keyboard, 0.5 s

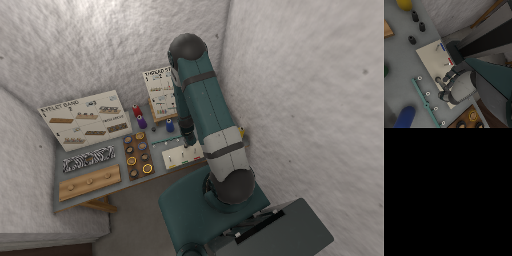R -35 870 463, -37 80 47, 49 60 -63, 22, tips 14 25 124, 22 65 125, 4 58 125. Base. Camera 1021, 0 86 52, 100 0 0

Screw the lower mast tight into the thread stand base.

> w2 q37 z4 thumb 0 2 0 index -1 2 0 middle 0 8 0
